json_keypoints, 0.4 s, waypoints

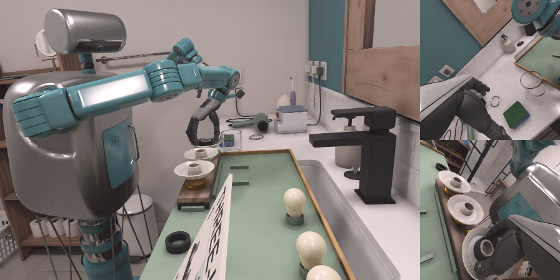R 425 53 110, 0 0 -100, -87 -50 0, 57, tips 15 11 124, 24 83 125, 6 83 125. L 428 333 227, 0 0 -100, -100 0 0, 96, tips 15 12 123, 21 -106 124, 4 -106 125. Base. Camera 567 -836 368, -14 95 -28, 99 11 -9
{"right": {"points": [425.3, 52.8, 230.4, 458.9, 72.1, 110.5, 392.1, 33.9, 110.3], "thumb": [14.9, 10.8, 124.5], "index": [23.6, 82.7, 125.5], "middle": [6.5, 82.8, 125.5]}, "left": {"points": [428.2, 333.0, 347.1, 370.2, 333.0, 227.1, 486.2, 333.0, 227.1], "thumb": [15.2, 12.0, 123.1], "index": [21.2, -105.7, 124.2], "middle": [4.1, -106.2, 125.3]}, "base": [0.0, 0.0, 0.000]}

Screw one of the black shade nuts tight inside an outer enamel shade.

{"right": {"points": [424.5, 53.6, 230.0, 455.8, 67.2, 110.2, 394.7, 39.6, 109.8], "thumb": [14.9, 15.9, 124.5], "index": [23.6, 77.7, 125.5], "middle": [6.5, 77.8, 125.5]}, "left": {"points": [428.1, 333.2, 346.6, 370.1, 333.2, 226.6, 486.1, 333.2, 226.6]}}
